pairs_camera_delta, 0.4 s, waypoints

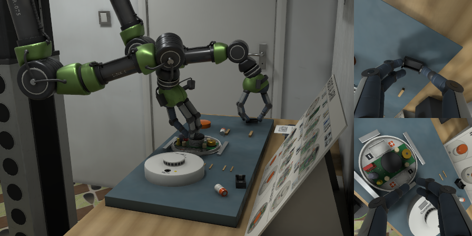R 35 39 1054, 43 89 18, 59 -12 -80, 13, tips 0 -16 145, 12 14 146, -12 14 146. L 266 -3 1330, -6 99 13, 100 5 3, 33, tips 0 25 145, 12 -28 147, -12 -22 146. Base. Camera 431, -3 -96 -28

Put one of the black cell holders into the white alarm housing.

R: position x=+31 y=+10 z=-52 rotation rx=-19.4 ry=-28.3 rz=-16.9 grip=+35 thumb thumb_x=+0 thumb_y=-17 thumb_z=+0 index index_x=+0 index_y=+18 index_z=+0 middle middle_x=+0 middle_y=+18 middle_z=+0 | L: position x=-54 y=-18 z=-69 rotation rx=+0.1 ry=+1.5 rz=+0.5 grip=-15 thumb thumb_x=+0 thumb_y=-6 thumb_z=-1 index index_x=+0 index_y=+9 index_z=-2 middle middle_x=+0 middle_y=+0 middle_z=+0 | base forward=+0 left=+0 turn_left=+0.0
